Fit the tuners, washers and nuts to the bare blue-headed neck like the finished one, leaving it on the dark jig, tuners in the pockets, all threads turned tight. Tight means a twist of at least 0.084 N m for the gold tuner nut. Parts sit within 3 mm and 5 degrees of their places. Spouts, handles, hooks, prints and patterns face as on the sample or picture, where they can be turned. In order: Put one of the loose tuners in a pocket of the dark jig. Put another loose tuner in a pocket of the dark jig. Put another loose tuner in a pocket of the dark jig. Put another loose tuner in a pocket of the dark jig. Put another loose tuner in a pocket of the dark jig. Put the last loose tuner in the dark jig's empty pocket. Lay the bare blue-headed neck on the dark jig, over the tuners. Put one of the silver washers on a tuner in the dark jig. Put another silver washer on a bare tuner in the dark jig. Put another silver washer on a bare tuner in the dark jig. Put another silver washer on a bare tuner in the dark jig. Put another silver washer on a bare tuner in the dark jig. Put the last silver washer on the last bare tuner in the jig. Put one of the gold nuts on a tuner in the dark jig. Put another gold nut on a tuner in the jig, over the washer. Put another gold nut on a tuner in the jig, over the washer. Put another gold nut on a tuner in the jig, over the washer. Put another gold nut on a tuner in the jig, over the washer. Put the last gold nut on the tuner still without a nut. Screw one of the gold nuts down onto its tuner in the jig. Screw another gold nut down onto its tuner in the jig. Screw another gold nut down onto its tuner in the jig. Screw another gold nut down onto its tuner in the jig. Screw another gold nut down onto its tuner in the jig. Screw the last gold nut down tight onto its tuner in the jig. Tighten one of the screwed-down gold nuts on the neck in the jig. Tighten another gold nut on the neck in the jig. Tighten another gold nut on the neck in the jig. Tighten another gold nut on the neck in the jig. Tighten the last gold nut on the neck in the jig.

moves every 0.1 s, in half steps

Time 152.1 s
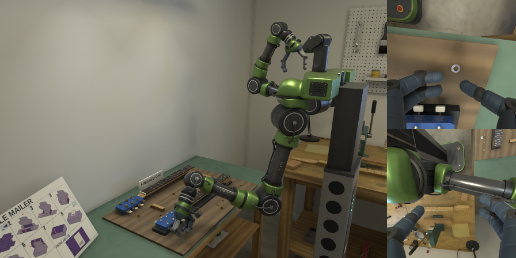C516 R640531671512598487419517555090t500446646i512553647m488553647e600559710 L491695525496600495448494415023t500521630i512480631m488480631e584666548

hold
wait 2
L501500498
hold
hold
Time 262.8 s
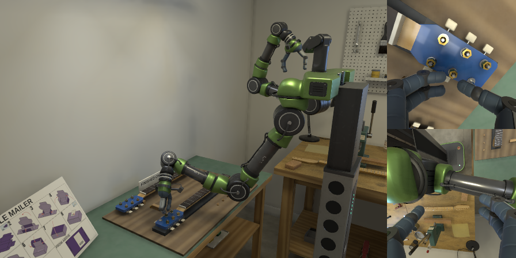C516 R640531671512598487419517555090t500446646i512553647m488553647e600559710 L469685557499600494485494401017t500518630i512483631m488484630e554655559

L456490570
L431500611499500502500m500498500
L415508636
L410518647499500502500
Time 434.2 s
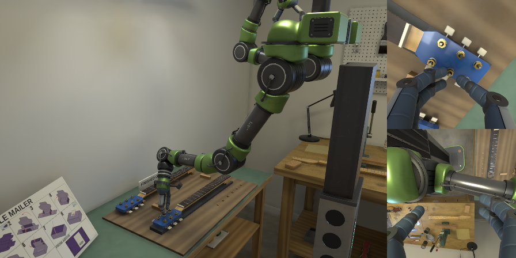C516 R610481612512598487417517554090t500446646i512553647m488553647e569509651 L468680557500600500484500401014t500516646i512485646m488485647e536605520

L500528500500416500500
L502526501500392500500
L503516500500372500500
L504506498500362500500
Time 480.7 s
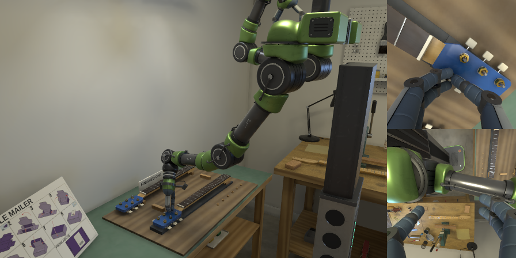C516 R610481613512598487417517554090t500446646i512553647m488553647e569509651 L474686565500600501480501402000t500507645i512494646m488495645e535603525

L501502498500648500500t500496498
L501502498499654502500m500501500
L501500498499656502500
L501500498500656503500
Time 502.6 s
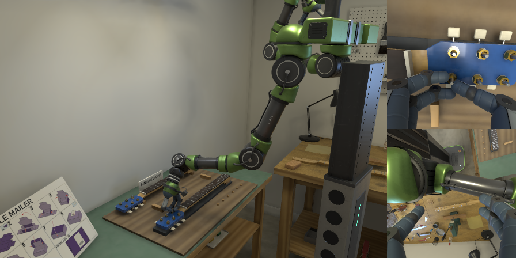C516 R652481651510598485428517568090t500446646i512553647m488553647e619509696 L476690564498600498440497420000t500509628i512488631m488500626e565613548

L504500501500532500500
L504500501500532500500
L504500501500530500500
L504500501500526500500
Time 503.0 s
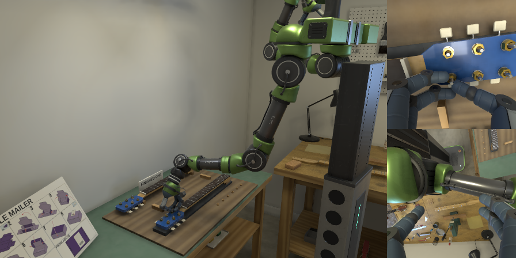C516 R652481651510598485428517568090t500446646i512553647m488553647e619509696 L476690565498600498427497432000t500509628i512488631m488500626e568614546

L504500501502520501500
L504500501502514501500
L504500501502512501500
L503500500500510500500
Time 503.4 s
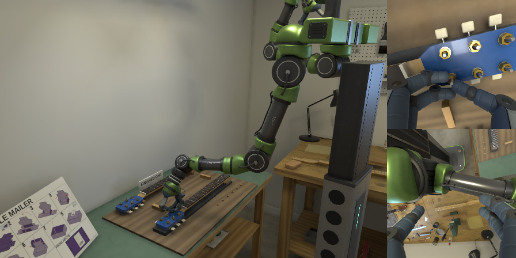C516 R652481651510598485428517568090t500446646i512553647m488553647e619509696 L476690565498600499421497439000t500509628i512488631m488500626e570614546

L503500500500510500500
L503500500500510500500
L504500501500512500500
L504500501500512500500
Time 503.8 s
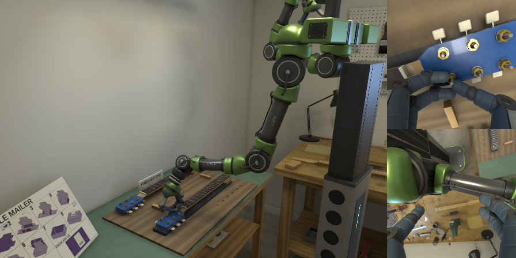C516 R652481651510598485428517568090t500446646i512553647m488553647e619509696 L476690565497600499417497444000t500509628i512488631m488500626e571615545

L504500501500510500500
L503500500500510500500
L503500500500510500500
L503500500500510500500
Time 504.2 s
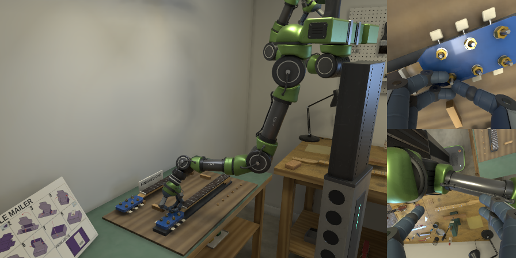C516 R652481651510598485428517568090t500446646i512553647m488553647e619509696 L476690565498600499414497449000t500509628i512488631m488500626e572615545

L503500500500510500500
L503500500500512500500
L504500501500512500500
L504500501500512500500
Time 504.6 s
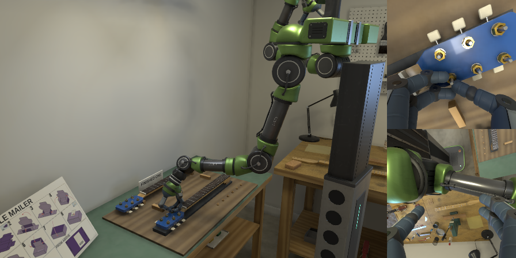C516 R652481651510598485428517568090t500446646i512553647m488553647e619509696 L476690565498600499411497454000t500509628i512488631m488500626e573615544

L503500500500510500500
L503500500502510501500
L503500500502510501500
L504500501500508500500
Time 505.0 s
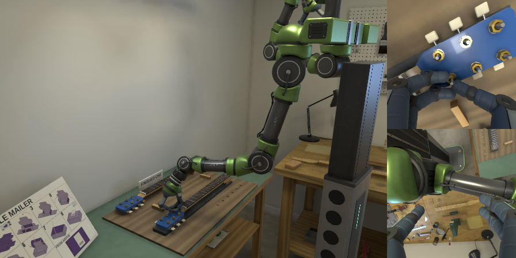C516 R652481651510598485428517568090t500446646i512553647m488553647e619509696 L476690565497600499409497459000t500509628i512488631m488500626e574615544

L503500500500508500500
L503500500500508500500
L503500500500508500500
hold
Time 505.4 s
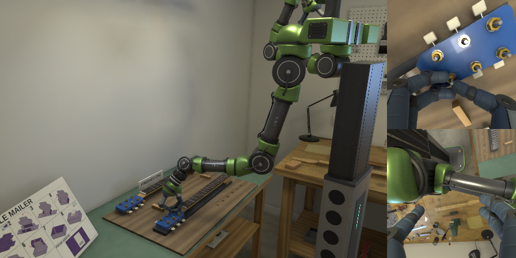C516 R652481651510598485428517568090t500446646i512553647m488553647e619509696 L476690565497600499407497463000t500509628i512488631m488500626e574615543

L503500500500504500500
hold
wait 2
Lt500491495i500512494m500502499
Lt500497498i500504498m500501499
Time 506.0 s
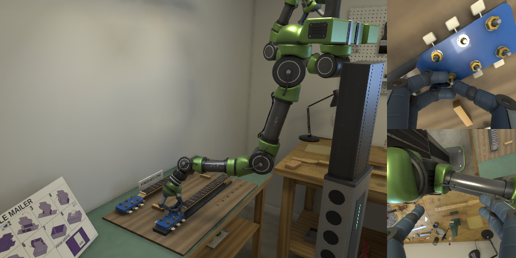C516 R652481651510598485428517568090t500446646i512553647m488553647e619509696 L477690565497600499407497464000t500509628i512488631m488500627e574615543

Lt500501500i500499500m500499500
L503500500t500502500i500498500m500498500
Lt500504500i500496500m500496500
hold
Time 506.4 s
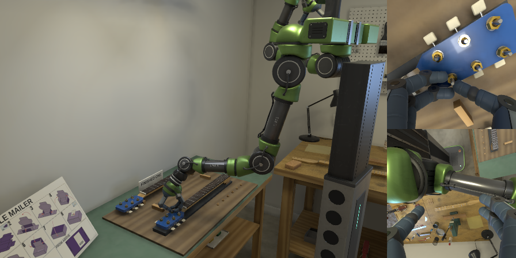C516 R652481651509598485428517568090t500446646i512553647m488553647e619509696 L477690565497600499407497464003t500512628i512486631m488497627e574616543

Li500499500
Lt500502500
Lt500501500i500501500
L501498498504490495500t500500501m500497501
L500498497504482491500m500493502
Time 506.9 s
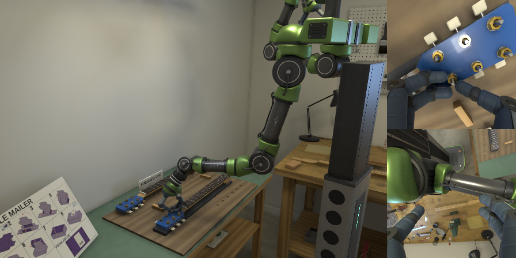C516 R652481651509598485428517568090t500446646i512553647m488553647e619509696 L477690565498600500407498462007t500514628i512486631m488494627e574615543

L498498499504482491500t500500501i500501500m500493503
hold
L501498498
Lm500498501
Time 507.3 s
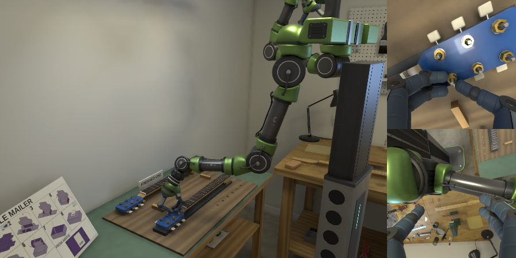C516 R651481651510598485428517568090t500446646i512553647m488553647e619509696 L477690565502600501410502456009t500514629i512486631m488488630e571615544

hold
hold
Lt500496501i500505500m500504501
Li500506499
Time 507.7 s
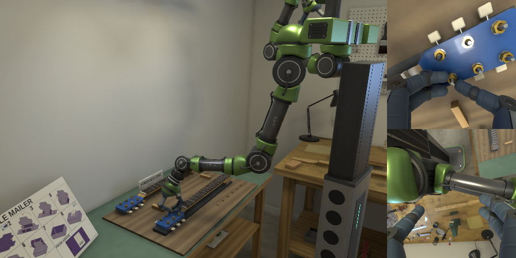C516 R652481651509598485428517568090t500446646i512553647m488553647e619509696 L477690565502600501410502456006t500512630i512488631m488489631e571615544

Lt500498500i500506499m500505500
Lt500501499i500501499m500505499
Lt500497498i500503498m500502499
Lt500495498i500504498m500501499
hold
Li500504498
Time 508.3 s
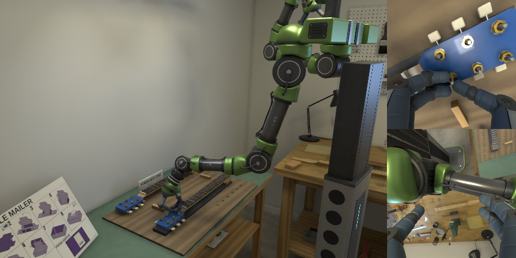C516 R652481651509598485428517568090t500446646i512553647m488553647e619509696 L477689565502600501410502456001t500509629i512489632m488494629e571615544

Lt500496498i500505497m500501499
Li500506497
Lm500502499
Lt500495497i500507496
hold
hold
Lt500493496i500508495m500502499
hold
hold
Lt500492495i500510495m500502499
hold
hold
Lt500490494i500511494m500502499
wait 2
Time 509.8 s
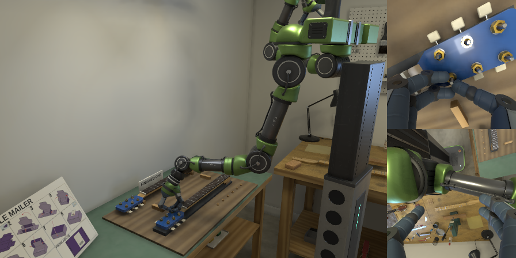C516 R652481651510598485428517568090t500446646i512553647m488553647e619509696 L476689565502600501410502456000t500509628i512488631m488499627e571615544

L503500500500508500500t500489493i500513493m500502498
L503500500500514500500
L503500500500520500500
L503500500500522500500t500488492i500514492m500503498
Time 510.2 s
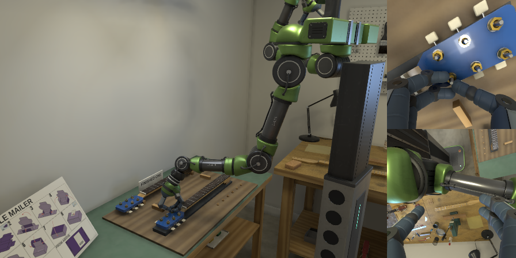C516 R652481651510598485428517568090t500446646i512553647m488553647e619509696 L477689565502600501407502463000t500509628i512488632m488499627e572615544

L503500500500522500500
L503500500500524500500t500487491i500515491
L503500500502524501500
L503500500502524501500
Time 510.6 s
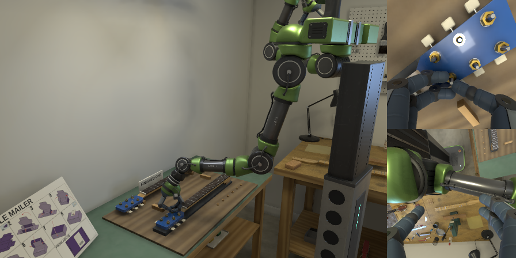C516 R652481651510598485428517568090t500446646i512553647m488553647e619509696 L477689565502600501403502475000t500509628i512488632m488499626e573615543

L503500500502518501500
L503500500500514500500
L503500500500510500500
L503500500500510500500
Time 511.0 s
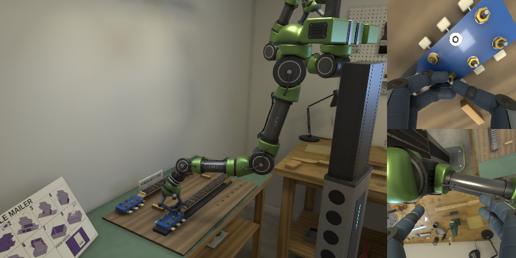C516 R652481651510598485428517568090t500446646i512553647m488553647e619509696 L477689565502600501402503482000t500509628i512488632m488499626e574615543

L503500500500508500500
L503500500500508500500
L503500500499508502500
L503500500500508500500
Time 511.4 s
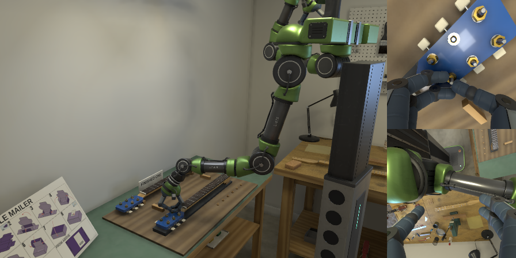C516 R652481651510598485428517568090t500446646i512553647m488553647e619509696 L477689565502600500401502486000t500509628i512488632m488499626e574615543

L503500500500508500500
L503500500502508501500
L503500500502510501500
hold
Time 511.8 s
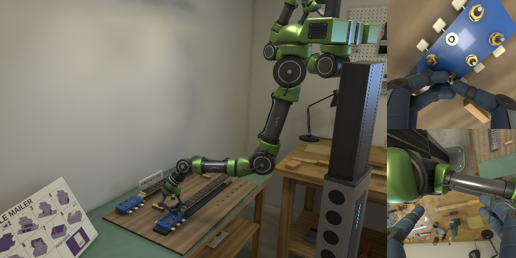C516 R652481651510598485428517568090t500446646i512553647m488553647e619509696 L477689565502600501401502490000t500509628i512488632m488500626e575616542

L503500500500508500500
L501498498500500500500
hold
hold
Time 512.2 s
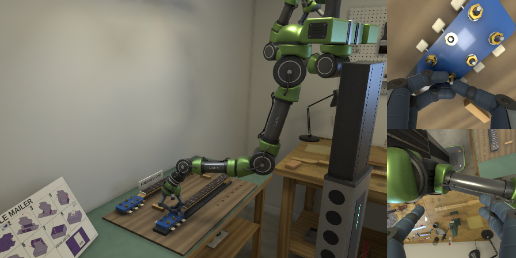C516 R652481651510598485428517568090t500446646i512553647m488553647e619509696 L477689565502600501400502491000t500509628i512488632m488500626e575616542

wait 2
Lt500489493i500514492
Lt500495497i500507497m500501499
Lt500501500i500500501m500499500
Lt500502500i500498500m500498500
Lt500503500i500496500m500497500
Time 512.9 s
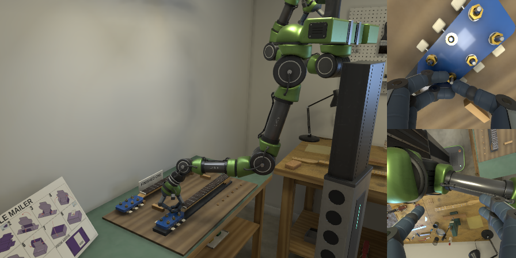C516 R652481651509598485428517568090t500446646i512553647m488553647e619509696 L477689565502600501400502491000t500510628i512488632m488498627e575616542

Lt500504500i500496500m500496500
Li500499499m500493501
Lt500502501i500501499m500492503
Lm500493503
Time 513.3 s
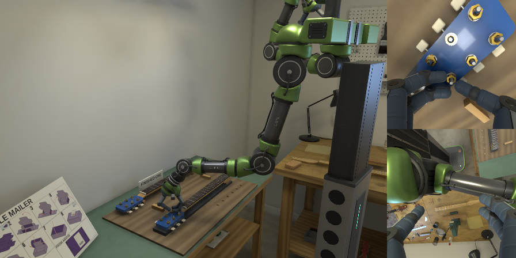C516 R652481651510598485428517568090t500446646i512553647m488553647e619509696 L477689565502600501400502491007t500513629i512485631m488492628e575616542

L503492500t500501501
L503480500
L498476493500482503500m500498501
L493480485500458503500
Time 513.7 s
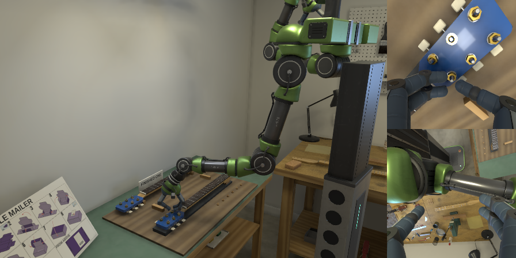C516 R652481651510598485428517568090t500446646i512553647m488553647e619509696 L477687565502600501401502489010t500514629i512486631m488488630e575616542

L488486476499424502500
L484490471498394503500
L481490469498374503500
L479490467496364505500
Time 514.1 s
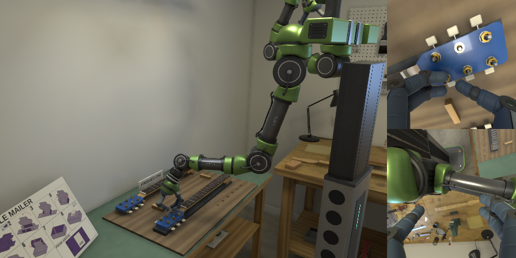C516 R652481651509598485428517568090t500446646i512553647m488553647e619509696 L475686561501600501417501444010t500514629i512486631m488487630e570615544

L480490470495362504500
L480494470493362502500
L483502473494362501500
L488514476494362501500
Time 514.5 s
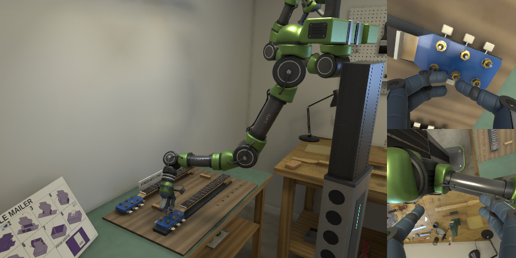C516 R652481651509598485428517568090t500446646i512553647m488553647e619509696 L472685557499600499477499403010t500514629i512486631m488487630e556610548

L493522482496376499500
L497526490496396499500
L499518494497428498500
L502510497498458499500
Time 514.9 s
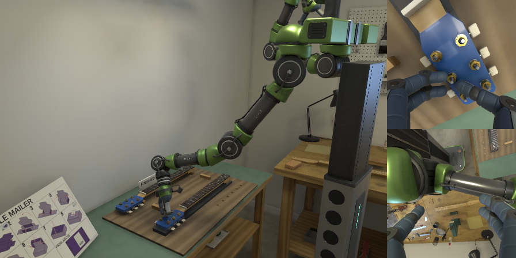C516 R651481651509598485428517568090t500446646i512553647m488553647e619509696 L470689555501600497537497407010t500514629i512486631m488487630e541601551

hold
hold
hold
hold
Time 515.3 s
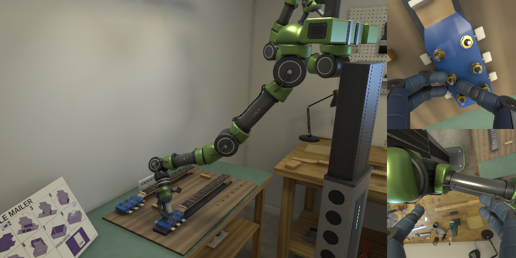C516 R652481651509598485428517568090t500446646i512553647m488553647e619509696 L470690555501600497544496410010t500514629i512486631m488487630e538599551

Lt500498500i500502499m500501500
Lt500495500i500506499m500504500
hold
L503498500t500501500i500499500m500504500
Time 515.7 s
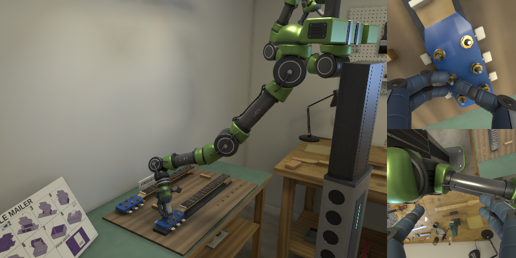C516 R651481651510598485428517568090t500446646i512553647m488553647e619509696 L470690555501600497544496410006t500512630i512488631m488489630e538599551

Lt500501499i500499499m500505500
hold
Lt500499499i500501499m500502500
Lt500496498i500503499m500501499
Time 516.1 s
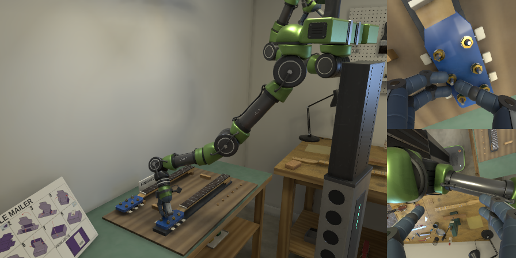C516 R652481651510598485428517568090t500446646i512553647m488553647e619509696 L470690555501600497544497410005t500513629i512487630m488494630e538599551

Lm500500499
Li500503499
hold
Lt500499500i500503499
Lt500498500m500501500
Lt500498499
Lt500497498i500504498
L503500500500506500500t500497499i500505498m500502499
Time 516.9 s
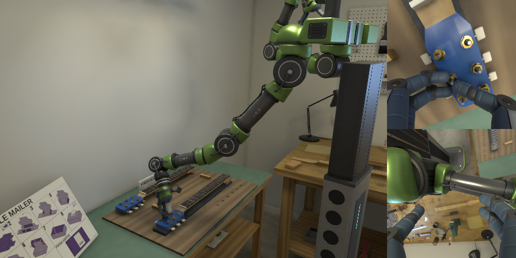C516 R652481651510598485428517568090t500446646i512553647m488553647e619509696 L470690555501600497544497410001t500509627i512488630m488495629e538599551

L503500500500512500500t500496499
L503500500500518500500t500496498m500502499
L503500500500522500500t500495498i500507497m500502499
L503500500500524500500t500495497m500502499
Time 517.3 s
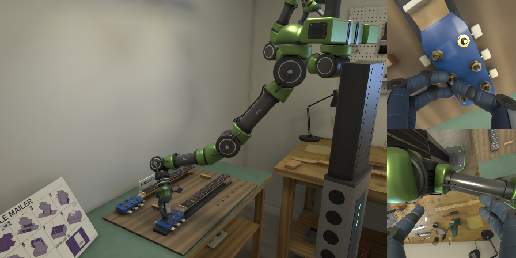C516 R652481651509598485428517568090t500446646i512553647m488553647e619509696 L470690555501600497536497407000t500509628i512488631m488497628e540600551

L503500500500524500500t500494497i500508496m500502499
L502500501500524500500m500502499
L502500501500524500500t500493496i500509496m500502499
L502500501499524502500
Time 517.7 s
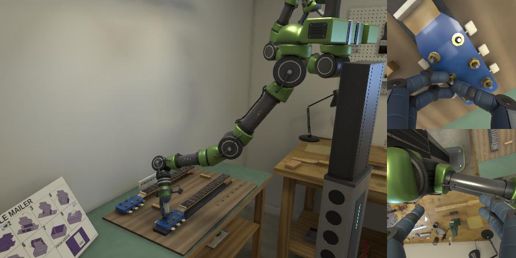C516 R652481651510598485428517568090t500446646i512553647m488553647e619509696 L470690555501600497523496403000t500509628i512488631m488498628e543602551

L503500500499524502500t500492495i500510495m500502499
L503500500500520500500
L503500500500518500500t500491494i500511494m500503498
L503500500500512500500
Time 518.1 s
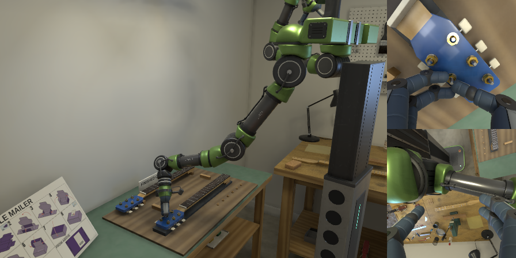C516 R652481651510598485428517568090t500446646i512553647m488553647e619509696 L470690555500600496513496401000t500509628i512488631m488499627e545604551

hold
L503500500t500490493i500512494m500503498
hold
Lt500489493i500513493m500504498
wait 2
Lt500495497i500506497m500501499
Lt500501500i500500501m500499500
Lt500502500i500498500m500498500
L503500500t500503500i500496500m500497500
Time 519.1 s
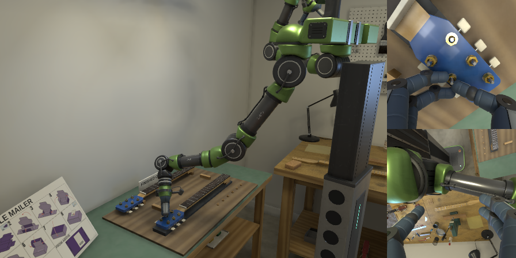C516 R652481651510598485428517568090t500446646i512553647m488553647e619509696 L470690555500600496511496401000t500509627i512487631m488499627e546604551

Lt500504500i500496500m500497500
Li500499500m500497500
Li500502500
Li500502500m500498500
L501498498504492501500t500500501m500493502
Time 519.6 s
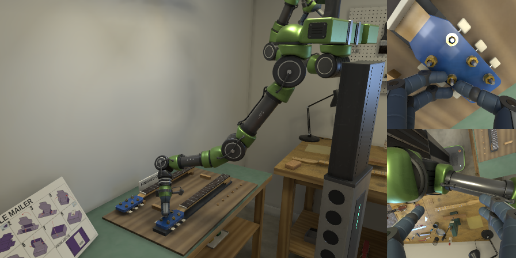C516 R652481651510598485428517568090t500446646i512553647m488553647e619509696 L470690555500600496511496401005t500513628i512486631m488495627e546604551

L502496497509480501500t500501502m500492503
L504496495510452503500
L504496495508420503500
L504498495504394501500m500498501
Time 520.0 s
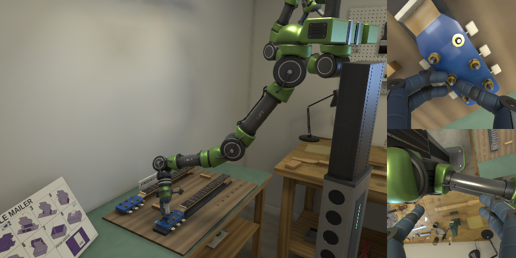C516 R652481651509598485428517568090t500446646i512553647m488553647e619509696 L471690555499600501531501405010t500514629i512486631m488488630e544603550

L505498494502380501500
L505498494501376498500
L508498493500376500500
L506496495500402497500
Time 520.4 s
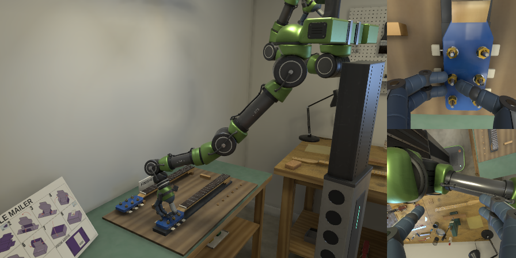C516 R651481651510598485428517568090t500446646i512553647m488553647e619509696 L471690554498600501582502443010t500514630i512486631m488487630e534597548

L508496496500438497500
hold
hold
hold
